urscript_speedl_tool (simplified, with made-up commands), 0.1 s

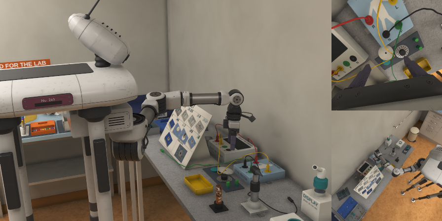R 287 681 1660, -7 100 0, -6 0 -100, 92. Base. Camera 836, -1 29 96, 100 3 0

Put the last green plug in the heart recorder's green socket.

speedl(in_tool([-0.028, -0.024, 0.157, 0.02, 0.16, -0.29]), a=5)
rq_move(41)
set_base([0.000, 0.000, 0.00])
